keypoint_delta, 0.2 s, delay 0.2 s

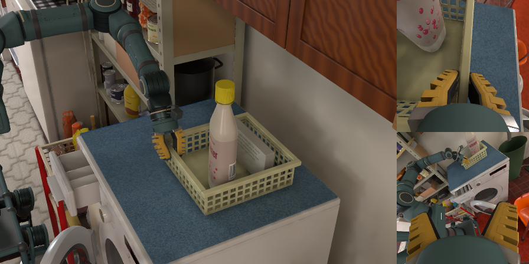R -652 598 892, 73 50 47, 31 38 -87, 87. L -68 865 1136, 24 81 -53, -91 0 -42, 12. Camera 941, 0 57 82, 100 0 0

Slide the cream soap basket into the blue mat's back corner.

R500500500 L556500479505499500494499494
